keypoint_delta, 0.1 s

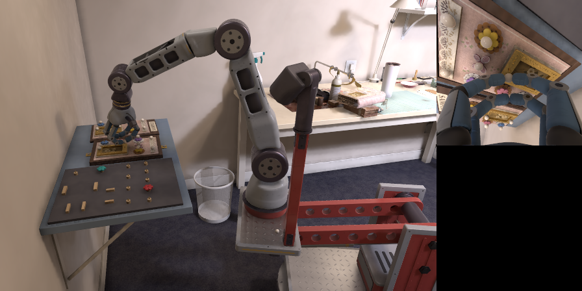R -356 516 1088, -18 97 18, -72 0 -69, 9, tips 18 -13 131, 18 12 131, -18 8 129, -18 -8 129. Base. Camera 1382, 0 44 90, 100 0 0

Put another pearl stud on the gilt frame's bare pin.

R500502499494500495506500507t500503499i500496498m500500500r500500500 B500500500
